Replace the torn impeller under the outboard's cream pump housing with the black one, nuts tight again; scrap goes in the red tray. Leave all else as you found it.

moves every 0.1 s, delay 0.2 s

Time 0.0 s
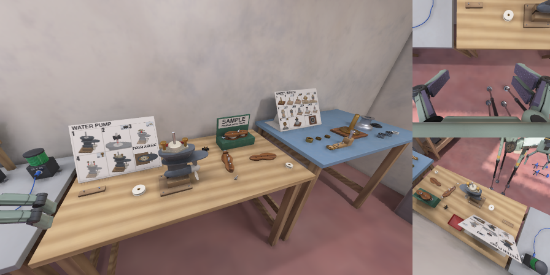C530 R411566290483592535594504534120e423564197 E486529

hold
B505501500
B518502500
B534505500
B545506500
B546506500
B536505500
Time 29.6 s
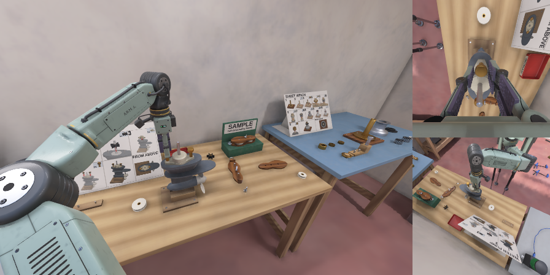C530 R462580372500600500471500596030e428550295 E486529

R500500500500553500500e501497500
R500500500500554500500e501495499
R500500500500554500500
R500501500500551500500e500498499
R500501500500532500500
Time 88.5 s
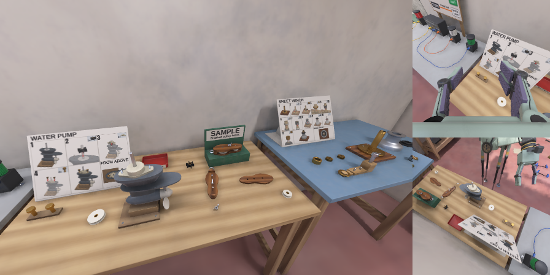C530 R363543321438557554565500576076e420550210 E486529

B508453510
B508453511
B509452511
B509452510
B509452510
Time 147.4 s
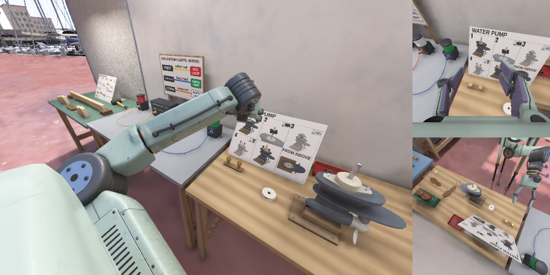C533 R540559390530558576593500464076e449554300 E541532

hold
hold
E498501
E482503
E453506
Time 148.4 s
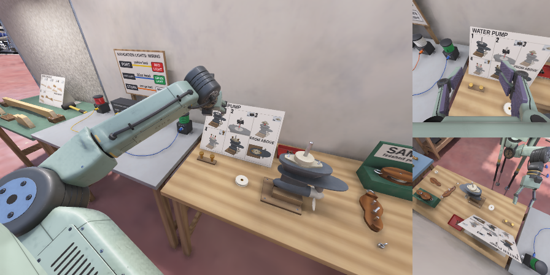C534 R507558394513558581599500483076e435553288 E529534

hold
hold
hold
hold
hold
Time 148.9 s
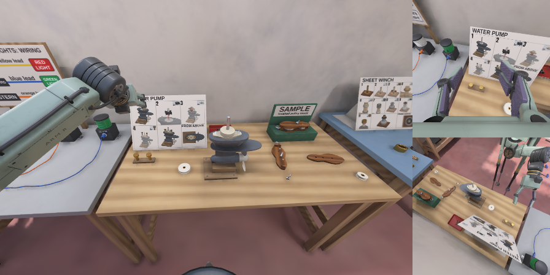C537 R431557379475558578595500530076e416552252 E502537

hold
hold
R500506501498498497460
R499514503496495494460
R498527506492491488460
R497538508489486483462
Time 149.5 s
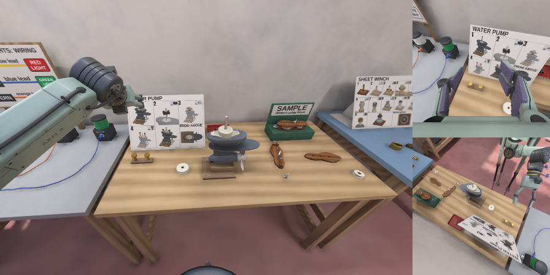C537 R430559379475560576594498533075e416552252 E502537

R497548510486482480500e504501532
R496553511484478479500e506502537
R496555511483476479500e507507540
R497555511483475480500e509510542
R497556511482474481500e511515545
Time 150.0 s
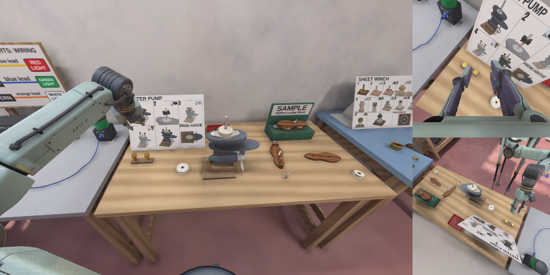C537 R428581384478582553576481562035e417553265 E502537

R497553511482474483500e514516546
R497551511483474485500e516518544
R497546510484476488500e518519541
R498537508487480491500e517517535
R499530506489484493500e516514528
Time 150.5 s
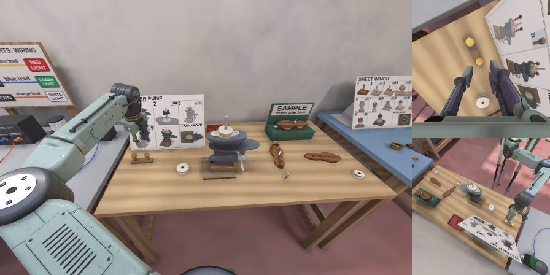C537 R426609389492598516533487593035e423561288 E502537

R499520504493490496500
R499511502496495498500
R499504501498497500500
hold
R500501500
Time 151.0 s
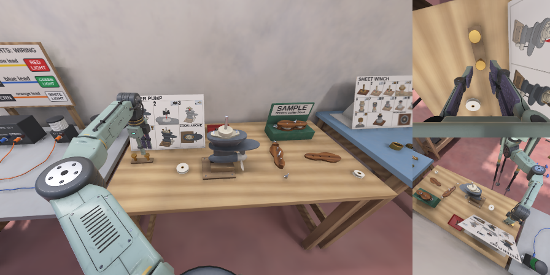C537 R425621392500600500512500599035e430568301 E502537

hold
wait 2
R500505500
R499510499
R499514499500500499500
R500514499
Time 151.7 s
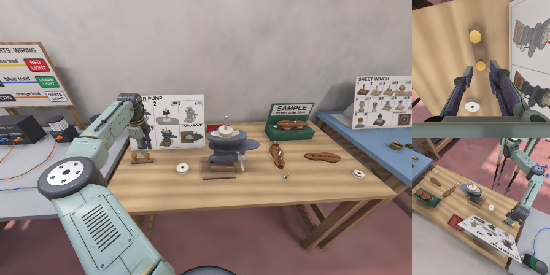C537 R425621392500600500511500599035e431569302 E502537

R500512500
R500509500
hold
R500502500
R500500500
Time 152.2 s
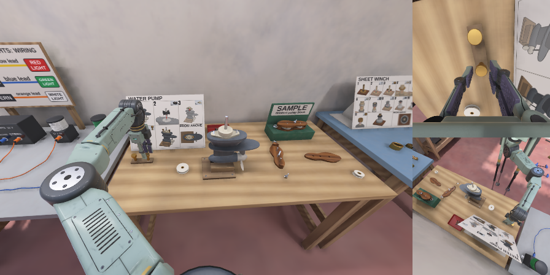C537 R425628391501600500511500599035e430572301 E502537

hold
hold
hold
R500500500500500500466
hold
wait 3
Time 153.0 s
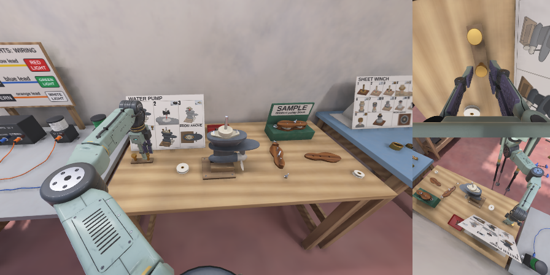C537 R425629391500600500511500599031e430572301 E502537

hold
hold
hold
R500498500
R500495500
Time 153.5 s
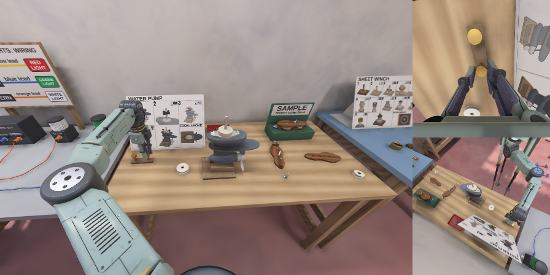C537 R425629391500600500511500599024e430572301 E502537

R500491499
R500489499500500501500
R501486500
R500482500500500500500e502489500
R500483500e502489501
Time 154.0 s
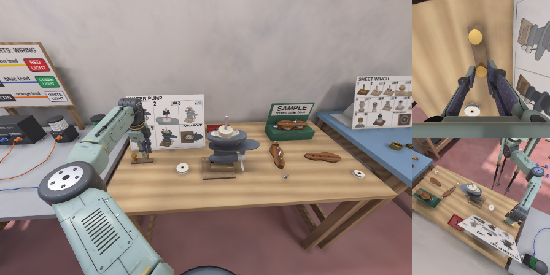C537 R425626391500600500511500599024e430571301 E502537

R500487500e502492501
R501493500
hold
hold
hold
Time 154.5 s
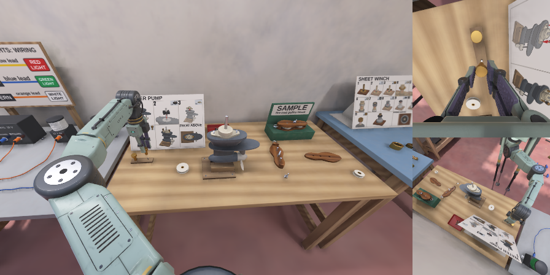C537 R425618391500600500511500599024e430567301 E502537

R501495497500497500500
R503489493500493500500
R507477485500487500500
R512467478500481500500
R516459472500476499500e490475477
R518456470499473499500e493471476
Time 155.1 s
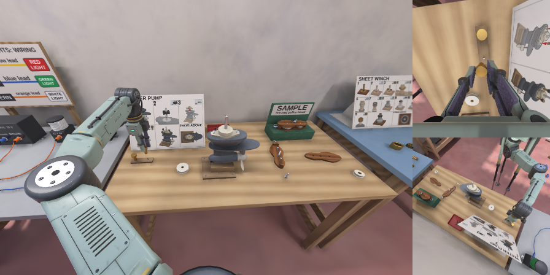C537 R427614388500600500501500600024e429564298 E502537

R521455469499472499500
R523457471499471499500
R526456471499469499500
R529459472499469499500e503471482
R534461473499468500500e506468482
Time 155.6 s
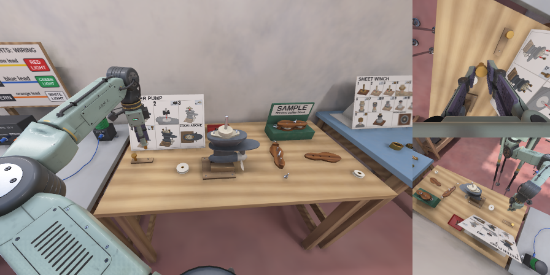C537 R436594375500600501460499592024e425551286 E502537

R539463475499467500500e509468485
R542467479499466499500e509477493
R546469481499465499500e507491502
R548473484499464499500e508494508
R551476486500463499500e511491512
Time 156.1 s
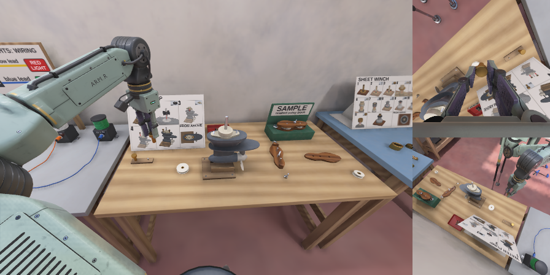C537 R455572360499600501413499549024e428537278 E502537

R554478490500462499500e515486514
R554482494499462499500e518489520
R556486498499461499500e522489524
R556489502500460500500e522496531
R555492507500459500500e525497533
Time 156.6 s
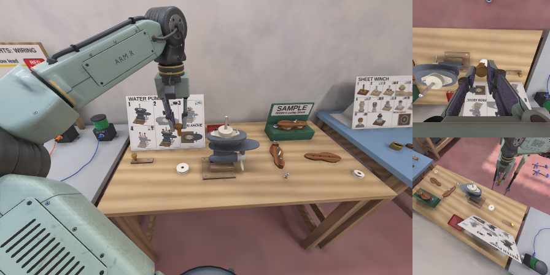C537 R479561354500600500400500491024e434531284 E502537

R552496511500459499500e528498533
R549499516500459499500e531502535
R547501521501459500500e533503534
R541505527501459500500e533505532
R536507531501459500500e534501526
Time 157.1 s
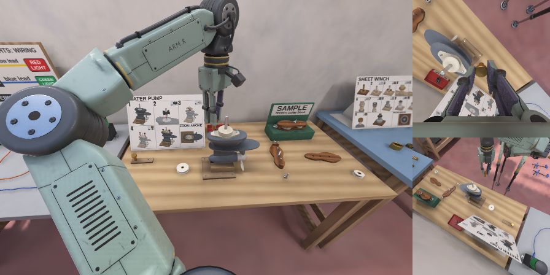C537 R510557358500600499437499422024e449530301 E502537

R530509533501461500500
R526509533501464500500
R519507529501470500500
R514506524502477499500
R508504516502484499500
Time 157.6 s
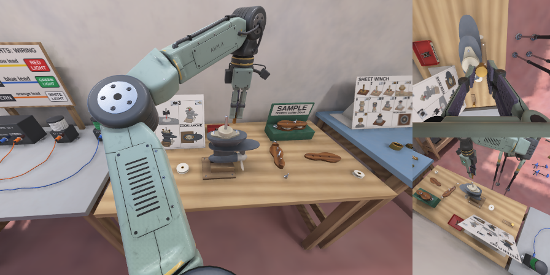C537 R528560374499600499503499400024e467530315 E502537

R504503510501491500500
R501501505500495500500
R501500502
hold
hold
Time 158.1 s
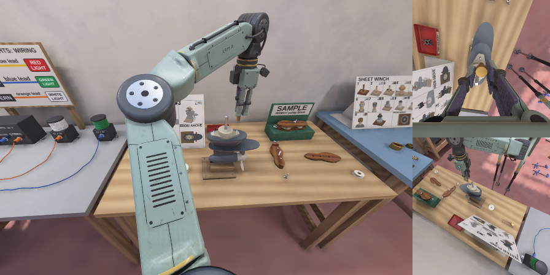C537 R532562381500600500528500404024e474531319 E502537

R500502501501498500500
R500503501501495500500
R500505501500492500500e500497498
R500508500499489500500
R500515500500489500500
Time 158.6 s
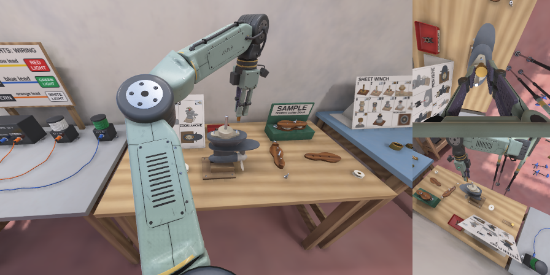C537 R533563382500600501534500406024e474531319 E502537

R501521500500493500500
R500520500500497500500
R500516501500499500500
R499513500
R500511500
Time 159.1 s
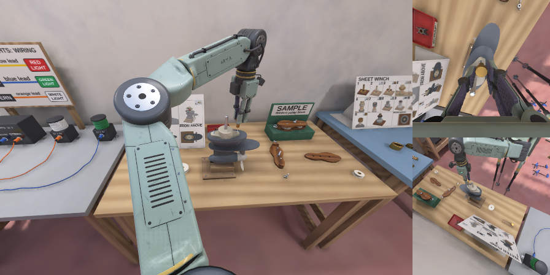C537 R533572382500600500545500411024e472532319 E502537

R500509500
R500508500
hold
hold
hold
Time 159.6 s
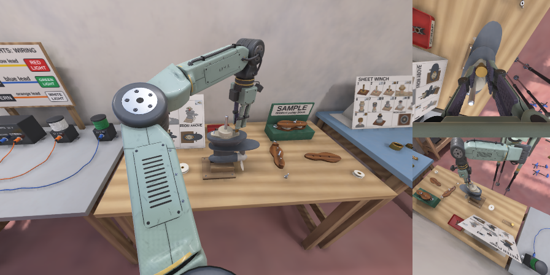C537 R533577382500600500545500411024e470535320 E502537

R500500501500508500500
R500500501500518500500e500502501
R500500501500534500500
R500500501500548500500e499509505
R500500501500557500500
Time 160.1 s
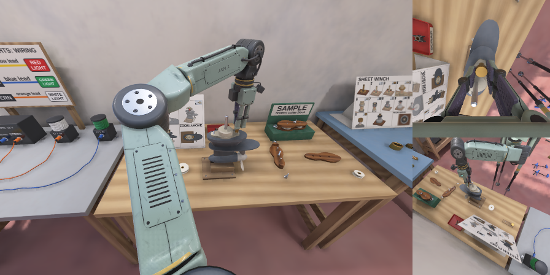C537 R533577382500600500535500406024e470535320 E502537

R500500501500558500500e499512506
R500500501500557500500
R500500501500558500500e500511505
R500500501500558500500
R500500501500558500500e501510505
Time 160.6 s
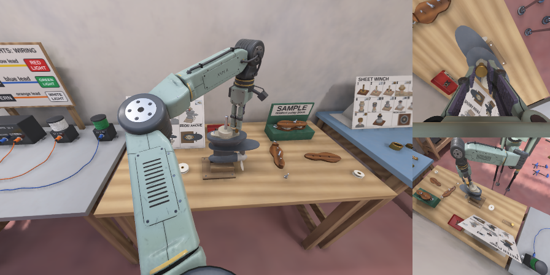C537 R533577382500600500436500423024e469541323 E502537

R500500501500557500500
R500500501500557500500e501508504
R500500501500557500500
R500501501500558500500e501508504
R500501501500558500500e500501500
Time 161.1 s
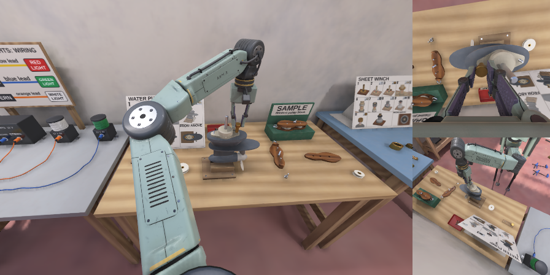C537 R533577382500600500401500515024e469547325 E502537

R500501501500558500500e500496498
R500501501500558500500
R500501501500557500500e500505502
R500501501500558500500e500497499
R500501501500558500500e499496498
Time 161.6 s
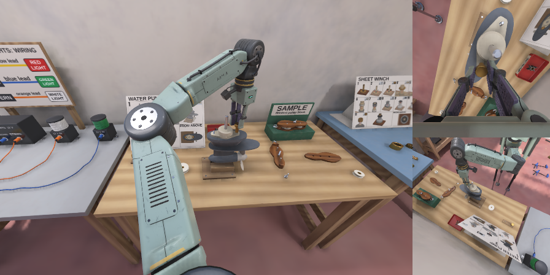C537 R533577382500600500462500593024e469548326 E502537

R500501501500557500500
R500501501500558500500e501503502
R500501501500557500500e500496498
R500501501500557500500e500497499
R500501501500557500500
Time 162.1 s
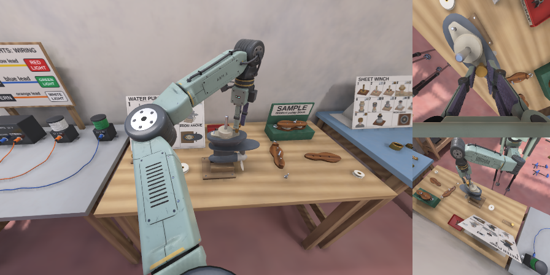C537 R533577382500600500560500580024e469549326 E502537

R500501501500557500500e500500500
R500501501500557500500e500495498
R500501501500557500500
R500501501500557500500e501506503
R500501501500554500500
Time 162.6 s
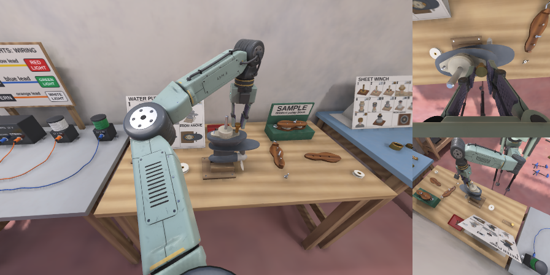C537 R533577382500600500599500490024e469548326 E502537

R500501501500534500500
R500501501500513500500
hold
hold
R500501501500492500515e499496498
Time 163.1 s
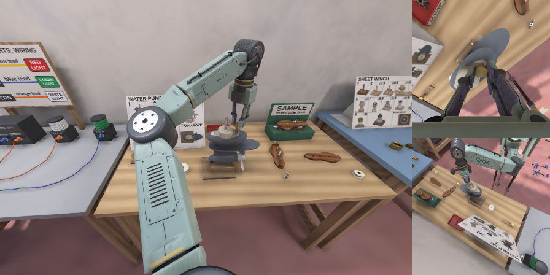C537 R533577382500600500575500434024e470551327 E502537

R500501501500481500506
R500501501500464500500
R500500500500451500500e499492497
R500499499500444500500
R500499499500442500500e499489495
